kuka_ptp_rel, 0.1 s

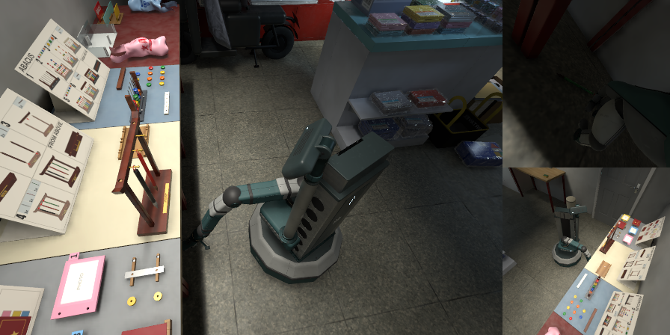R joints -66 80 77 -15 -12, 303 576 79, 13 -3 -99, 24 97 0, 9, tips 17 30 106, 18 64 107, 6 43 75. Torso joints 97. Base. Camera -286 602 1576, 47 -37 -80, -58 -81 4

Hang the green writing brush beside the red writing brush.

SET_base({forward 26.3, left 0.5, turn_left 2.40})
